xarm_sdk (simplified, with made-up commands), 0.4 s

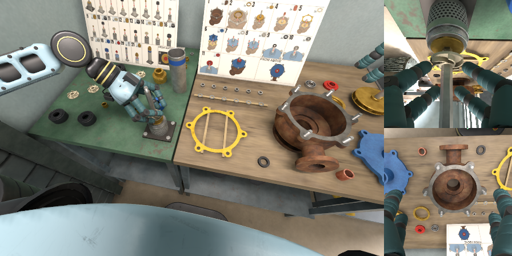R 402 -299 1121, 0 0 -100, 0 100 0, 112, tips 19 -66 131, 19 66 131, -19 66 131, -19 -66 131. L 375 172 936, 2 -67 -74, 100 3 0, 37, tips 18 25 131, 19 -28 131, -19 -17 130, -19 17 130. Base. Camera 120 15 1289, 52 11 -85, 21 -98 0
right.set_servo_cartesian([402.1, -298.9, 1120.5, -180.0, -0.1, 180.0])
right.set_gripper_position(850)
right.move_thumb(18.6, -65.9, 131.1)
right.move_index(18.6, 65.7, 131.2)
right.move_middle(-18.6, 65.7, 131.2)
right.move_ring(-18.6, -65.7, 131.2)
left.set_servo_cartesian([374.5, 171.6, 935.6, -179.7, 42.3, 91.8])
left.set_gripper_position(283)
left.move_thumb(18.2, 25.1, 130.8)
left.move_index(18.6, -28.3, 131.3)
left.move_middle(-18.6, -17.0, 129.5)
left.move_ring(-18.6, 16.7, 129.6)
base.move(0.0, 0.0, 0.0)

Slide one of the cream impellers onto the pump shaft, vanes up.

right.set_servo_cartesian([402.1, -299.0, 1120.5, -180.0, -0.1, 180.0])
left.set_servo_cartesian([375.0, 171.7, 918.8, -179.9, 42.2, 91.8])
left.set_gripper_position(172)
left.move_thumb(18.2, 22.1, 129.8)
left.move_index(20.6, -21.3, 130.2)
left.move_middle(-18.6, -18.0, 129.5)
left.move_ring(-18.6, 17.7, 129.6)
base.move(-0.1, -0.1, 0.0)
